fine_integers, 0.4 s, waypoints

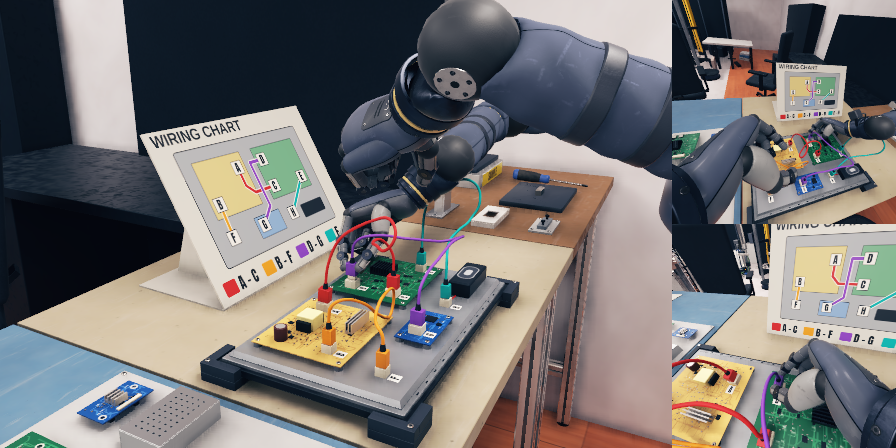R 601 219 78, 13 60 -79, 96 -28 -6, 4, tips 19 33 124, 19 59 126, 7 45 63, -10 43 56, -22 42 51. L 492 437 275, -14 -67 -73, -98 20 1, 17, tips 15 -24 124, 15 -70 125, 7 -43 74, -10 -40 66, -21 -39 60. Camera 383 1068 425, 26 -91 -31, -96 -28 0
60104,21860,7806,-21128,-15451,-6731,427,1932,3268,12392,1880,5857,12583,654,4533,6279,-1016,4332,5551,-2193,4196,5108,49226,43708,27541,15803,-19231,6139,1719,1493,-2427,12431,1500,-6961,12530,662,-4330,7382,-1025,-4004,6560,-2144,-3891,6024

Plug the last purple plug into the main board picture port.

60043,21848,7103,-21141,-15447,-6713,0,2119,5584,11484,1963,3473,11478,657,4458,6259,-1030,4364,5524,-2127,4120,5132,49253,43711,27521,15804,-19229,6135,1712,1505,-2433,12432,1454,-6951,12527,658,-4340,7403,-1032,-4002,6565,-2114,-3892,6095
